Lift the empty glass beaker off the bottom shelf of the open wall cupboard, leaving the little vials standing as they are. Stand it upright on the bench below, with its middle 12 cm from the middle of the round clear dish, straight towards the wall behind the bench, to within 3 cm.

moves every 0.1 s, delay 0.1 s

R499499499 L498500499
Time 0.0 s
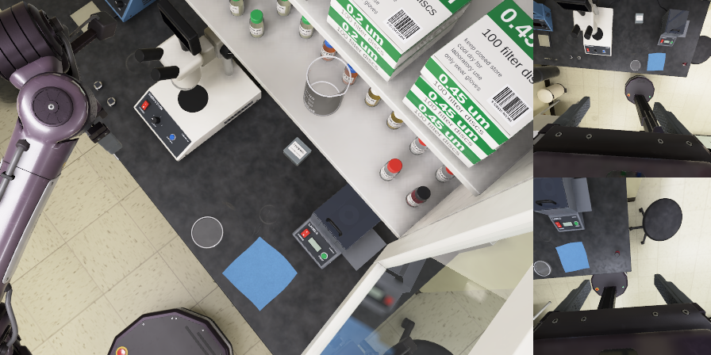C576 R546761218500600500564500423110e520675149 L438670315500600500564500423110e414645239

L496500502500501503500
L492501507500503507500
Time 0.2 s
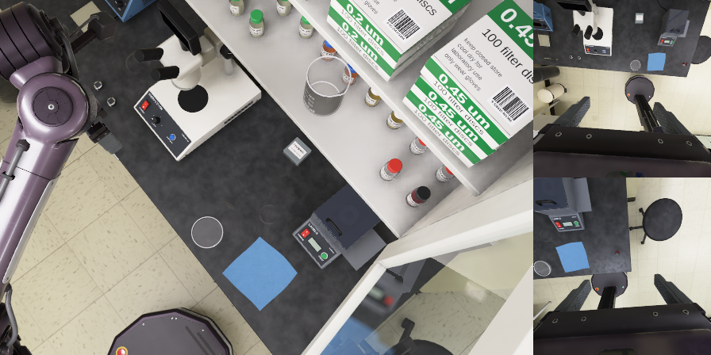C576 R546760218500600500564500423110e520675149 L438670315499600500564501423110e414645239

L487502514500505512500
L482503521500507518500
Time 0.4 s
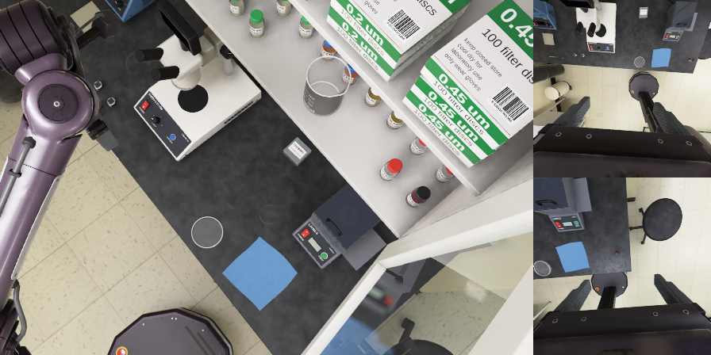C576 R546760218500600500564500423110e520675149 L436671317492600500562505421110e416646240

L478502526499509523500
R498500500 L476501530498510527500
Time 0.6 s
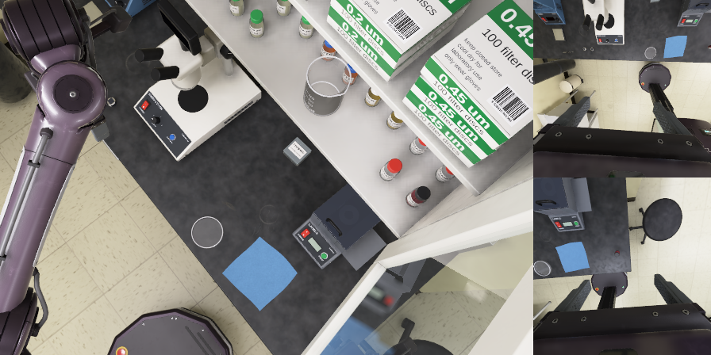C576 R546760218500600500564500423110e520675149 L432671322477597501555513418110e420649243

L475499530498510530500
L476498527497509531500
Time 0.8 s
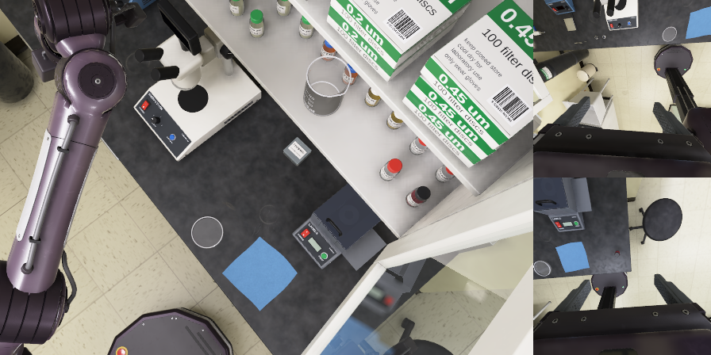C576 R546761218500600500564500423110e520675149 L427671329457590501545523413110e426654248

L478496524496509531500
L481494522495508531500
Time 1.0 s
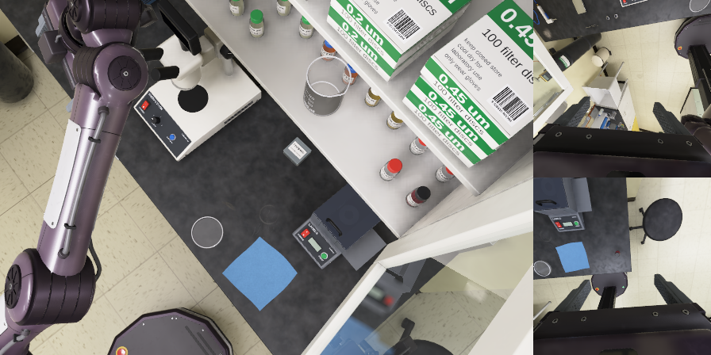C576 R546761218500600500564500423110e520675149 L422671336437577502533529410110e432661252

L485493519495507531500
L487493518494506531500
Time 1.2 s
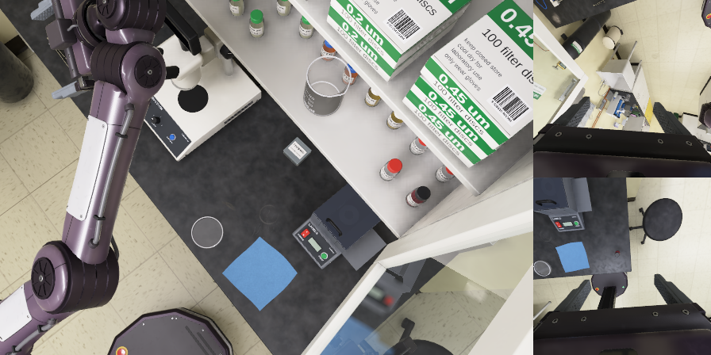C576 R546761218500600500564500423110e520675149 L418669340421561503520531407110e437668256

L490492516493506532500
L493492515493506532500
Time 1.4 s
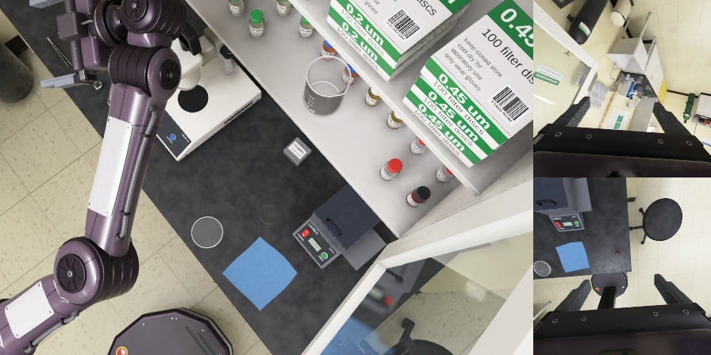C576 R546761218500600500564500423110e520675149 L416667345409540505508530405110e441676259

L497491512493505531500
L500491510492504531500
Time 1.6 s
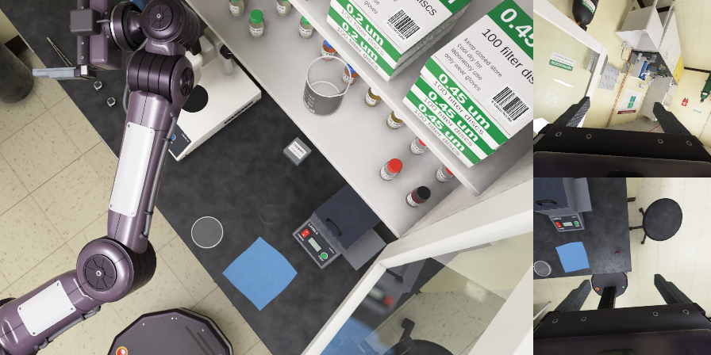C576 R546761218500600500564500423110e520675149 L415666348402517507497525403110e445685261

L504492508492504531500
L508492506492504531500
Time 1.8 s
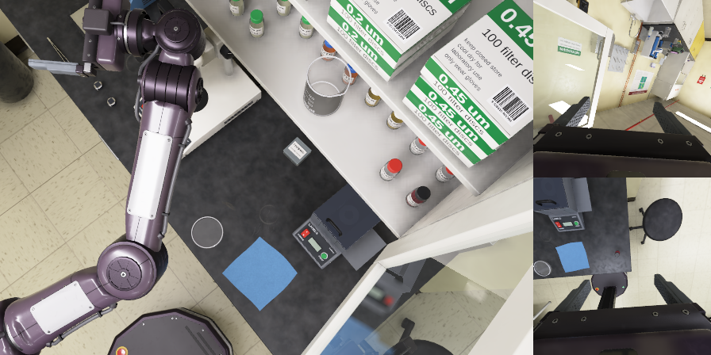C576 R546761218500600500564500423110e520675149 L416664350401494510489517402110e449695262

L512493504491504531500
L516494503490503531500
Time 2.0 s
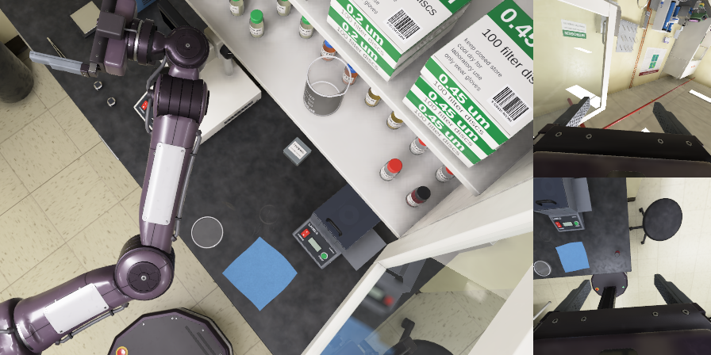C576 R546761218500600500564500423110e520675148 L418663352403478513485509402110e451708262

L519495501490503531500
L521496499490503531500e483562504
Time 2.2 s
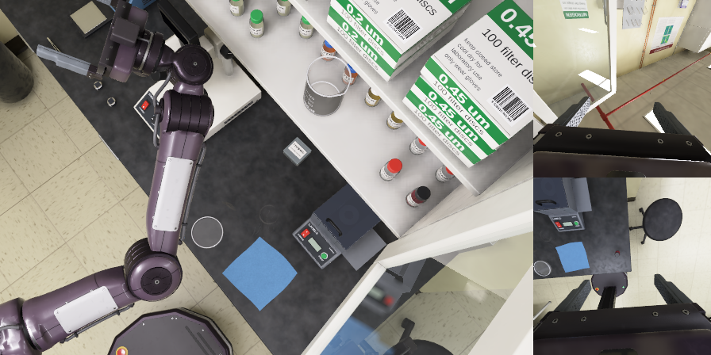C576 R546761218500600500564500423110e520675148 L423661353414452519481494402110e451721262

L524497497490503531500
L527499496490503530500
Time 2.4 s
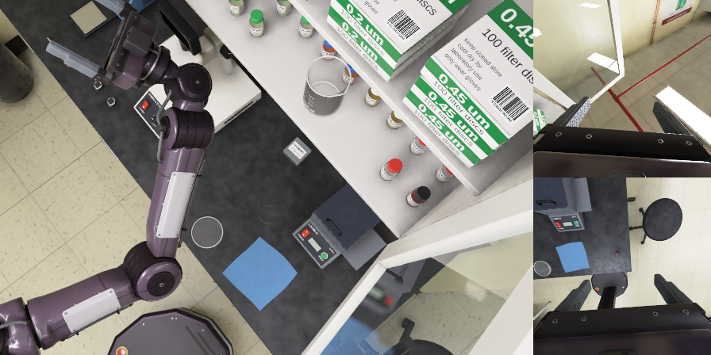C576 R546761218500600500564500423110e520675148 L428661353428435526481482403110e447735262

L529500495489503530500
L531500493489503531500
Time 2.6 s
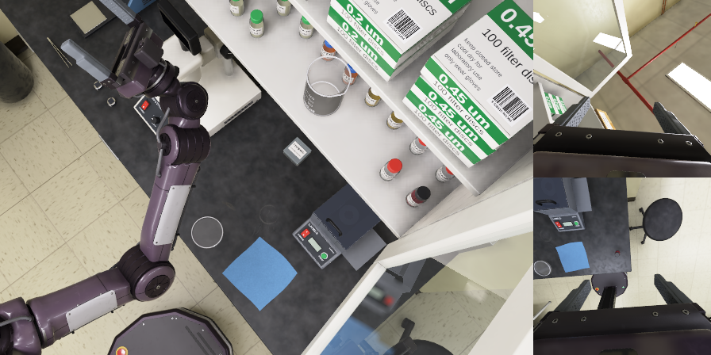C576 R546761218500600500564500423110e520675148 L435661352445423534485470406110e441748262

L533502491490502531500
L534504491490502530500
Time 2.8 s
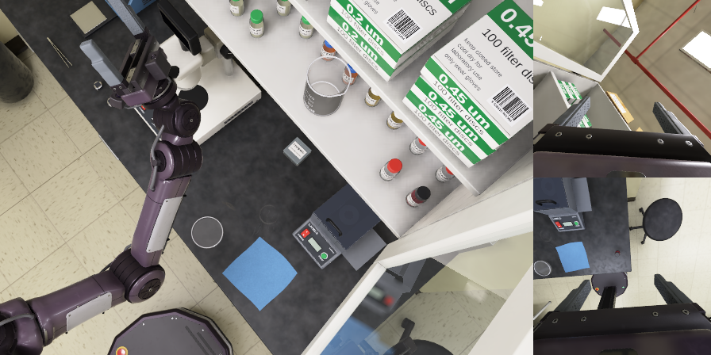C576 R546761218500600500564500423110e520675148 L442661350465416542491459409110e434758261

L534505491490502530500
L534506490490502531500
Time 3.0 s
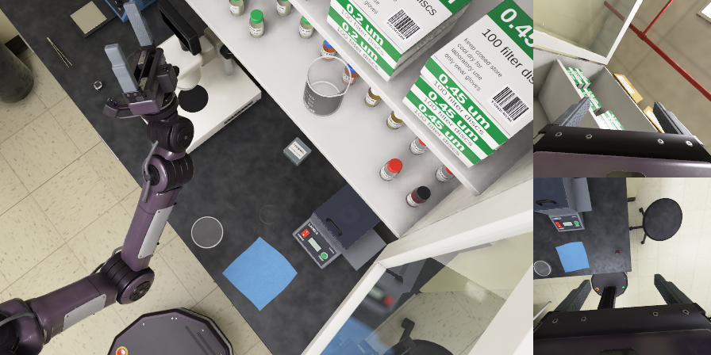C576 R546761218500600500564500423110e520675149 L450662349485414549500451413110e427766260

L535508489490502531500
L535510488490502531492
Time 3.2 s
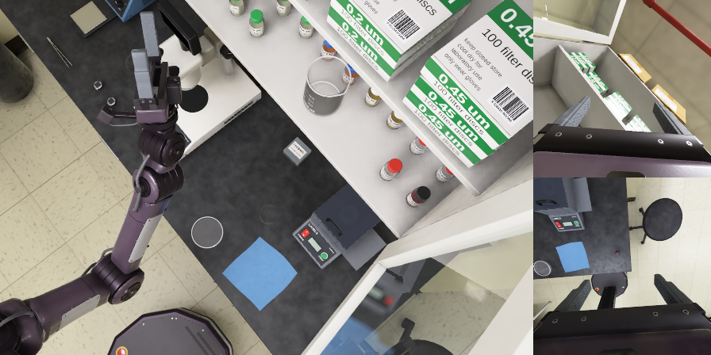C576 R546761218500600500564500423110e520675149 L458664347506417556512445417110e421770260

R499499499 L535511487490502531500
L535511487491502531500
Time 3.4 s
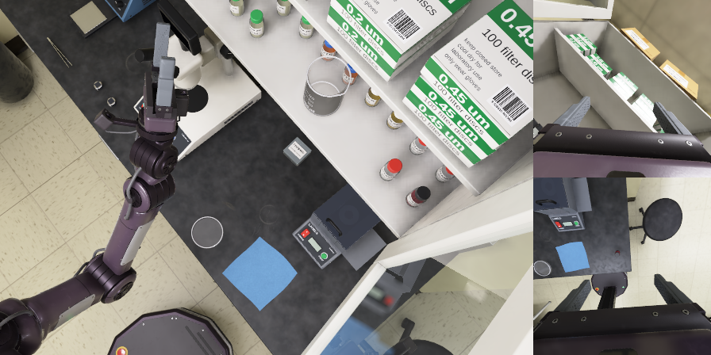C576 R546761218500600500564500423110e520675149 L466666344526426562524443421110e416773261

L536513487491502531500
L535514487491502531500
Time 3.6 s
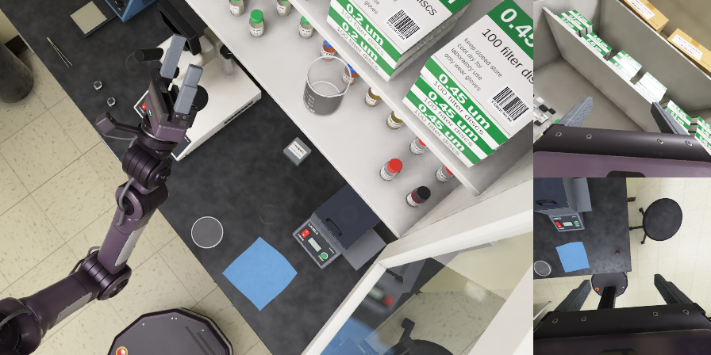C576 R546761218500600500564500423110e520675149 L472668342539435565534444424102e413774262

L535515487491502531500
L535516487491503532500e507482521
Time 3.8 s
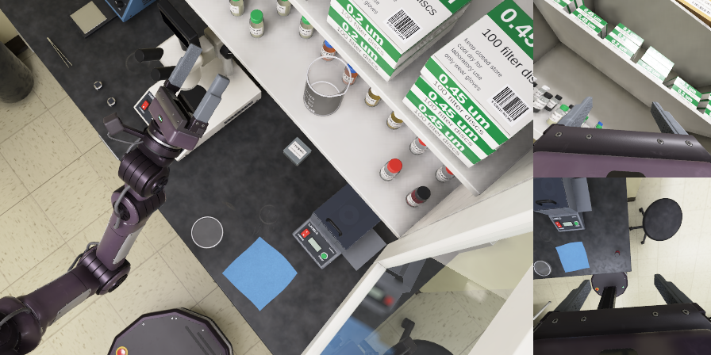C576 R546761218500600500564500423110e520675149 L481672339554450568545449427102e412772265

L534517487491503532500
L533518486492502532500
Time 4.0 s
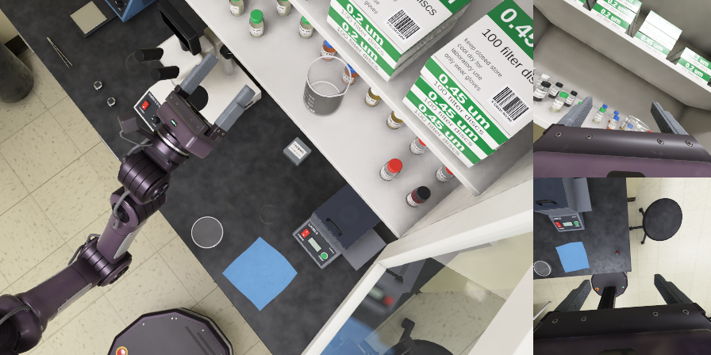C576 R546761218500600500564500423110e520675149 L491676336567474570558458430102e414769270

L533519486492502531500
L532518487492502531500
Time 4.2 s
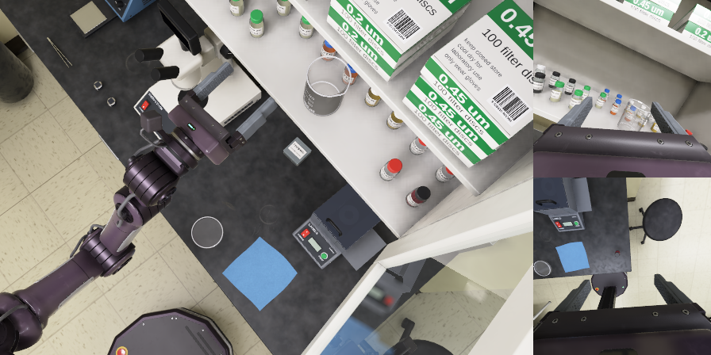C576 R546761218500600500564500423110e520675149 L498681333571495570566469431102e417763274

L529516487492502530500
L524514489493501526500
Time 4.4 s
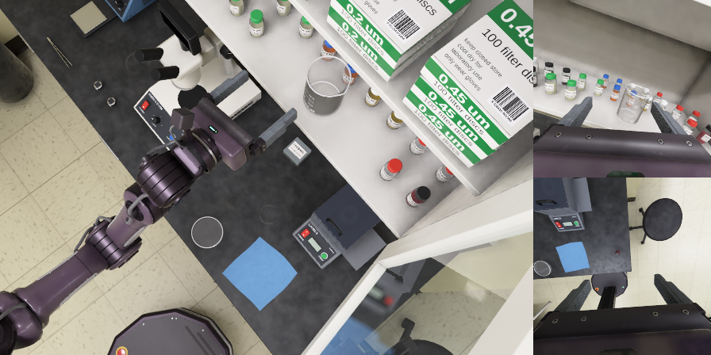C576 R546761218500600500564500423110e520675149 L506685331571516569571481432102e422756277

L518511490495501520500
L512508492496502515500
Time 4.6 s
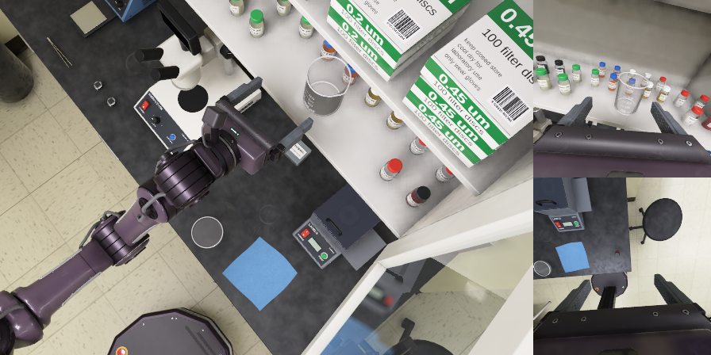C576 R546761218500600500564500423110e520675149 L511688329567532567573491432102e427748279

L508506494497502511500
L505504496498501507500
